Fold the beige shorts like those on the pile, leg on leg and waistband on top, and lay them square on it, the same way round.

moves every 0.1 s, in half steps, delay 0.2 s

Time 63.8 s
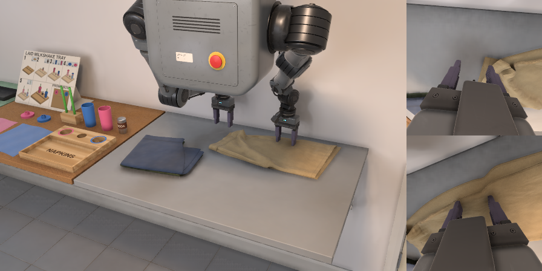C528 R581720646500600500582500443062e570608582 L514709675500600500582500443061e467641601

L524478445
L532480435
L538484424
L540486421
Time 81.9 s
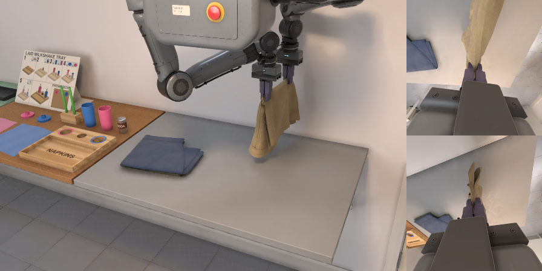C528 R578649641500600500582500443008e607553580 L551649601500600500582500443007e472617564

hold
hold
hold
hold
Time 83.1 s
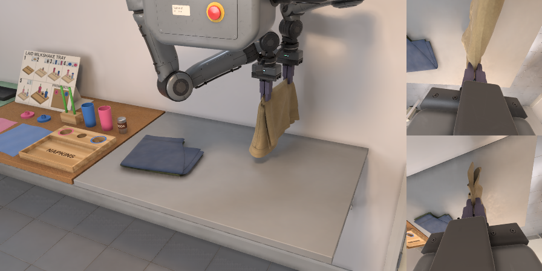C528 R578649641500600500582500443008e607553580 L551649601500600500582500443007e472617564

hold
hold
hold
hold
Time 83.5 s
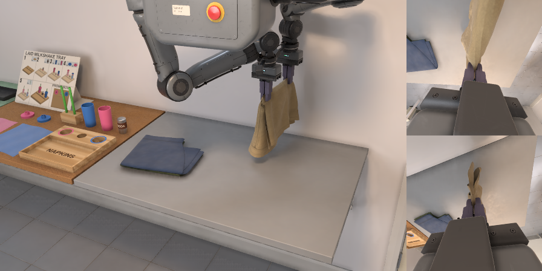C528 R578649641500600500582500443008e607553580 L551649601500600500582500443007e472617564

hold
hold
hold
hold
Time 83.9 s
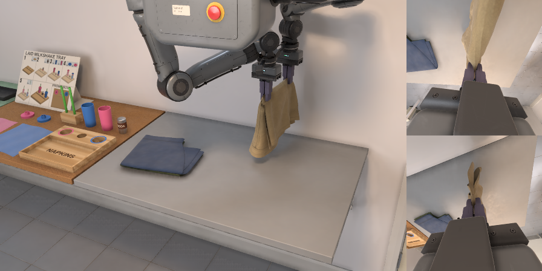C528 R578649641500600500582500443008e607553580 L551649601500600500582500443007e472617564

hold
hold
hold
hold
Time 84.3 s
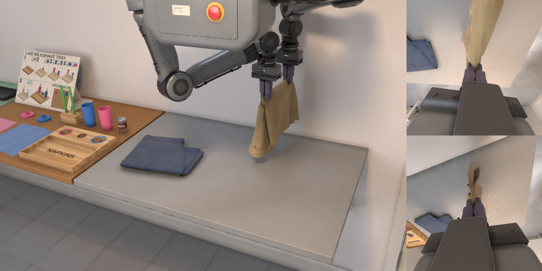C528 R578649641500600500582500443008e607553580 L551649601500600500582500443007e472617564

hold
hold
R499504506 L497504507503500501500
R497510511501500502500 L496510512506500501500
R499516513502502503500 L492518514507502500500
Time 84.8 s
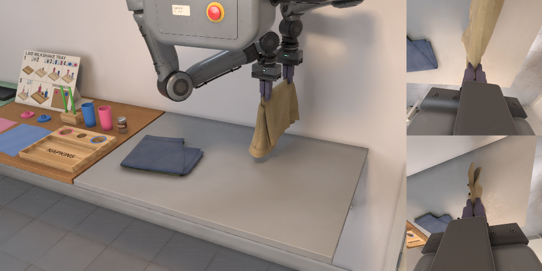C528 R578649641500600500582500443008e607553580 L551649601500600500582500443007e472617564

R501520509502508503500 L491522515509506499500
R501524506502512503500 L486524518511512498500
R506524506502516503500 L485522521511516498500
R509518504504520502500 L484518524508518497500
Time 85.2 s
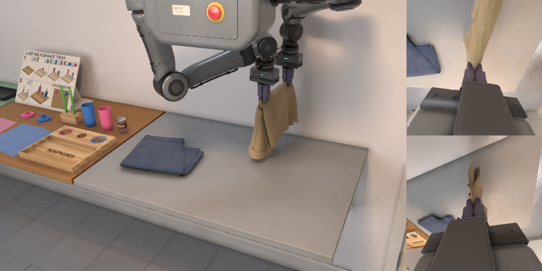C528 R578653644498600501580503440008e605555580 L549653604500600506581503441007e468618568

R510512501504520502500 L485512526506520499500
R508504502502518503500 L484506524506520501500
R508500502502520503500 L484500524504518502500
R507500500504520502500 L484498527502518503500
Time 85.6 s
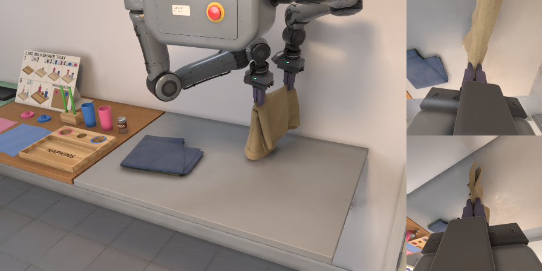C528 R580657644495600504570506429008e607559578 L545657610503599512570507429007e462619571

R504500500504518502500 L485500526504518502500
R506498501504520502500 L487500525504520502500
R506498501504520502500e513518483 L485498526505520504500
R504500500504520502500 L487498525504518502500
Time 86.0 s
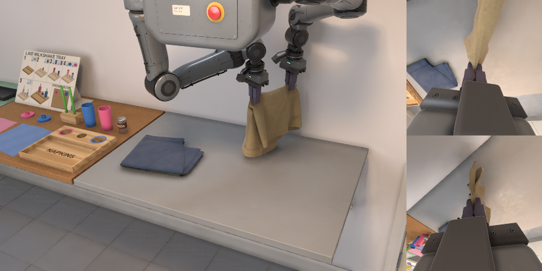C528 R581657644494600507560509421008e609560576 L542657615503599514561509421007e461619571

R504500500504520502500 L486500527504518502500
R504500500504518502500 L489498528504520502500
R503500498504518502500e510520482 L489498528504520502500
R502498499504520502500e504538476 L489500528504518502500
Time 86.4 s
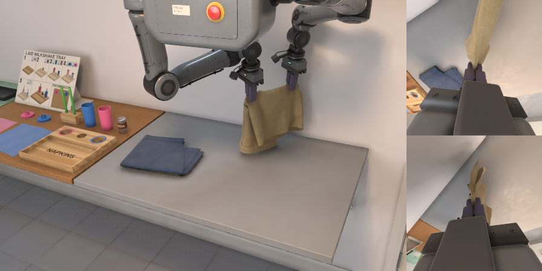C528 R582657644494599511547513413008e612563573 L539657621503599516549513414007e460619572

R501500497504520502500e498548475 L489500528504518502500
R502500499503520501500e495550473 L489498528506520501500
R502500499503520501500e489554471 L491498527506520501500
R499500498506518501500e485556472 L490500530504518502500
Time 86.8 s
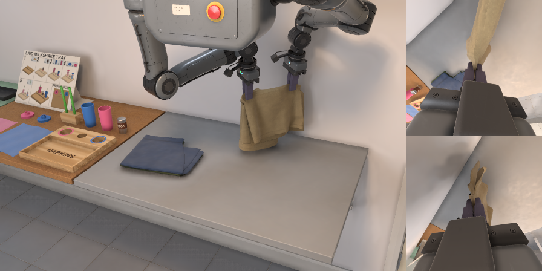C528 R583657644495599515534516407008e613571568 L537657627504598518536516408007e460619574

R501500497504518500500e481554470 L492500529503518501500
R501500497504520500500e476552473 L494500528503518501500
R498500497504520502500e472550475 L492500529506520501500
R498498497504520502500e469546477 L492498529506520501500
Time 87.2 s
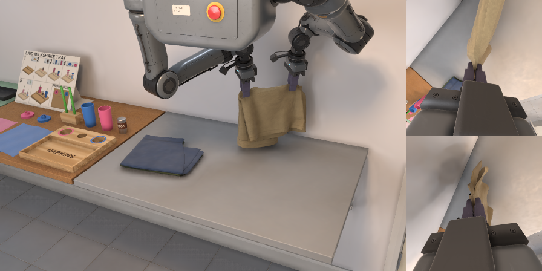C528 R583657643497598519518519404008e608585560 L534657634506598520520519404007e460619576

R497498499504520500500e465544477 L494498528505518504500
R496500498504520500500e463542478 L496498528503518505500
R496500498504520500500e466538479 L496500531503520505500
R496500498504518500500e466534479 L496500528505520504500
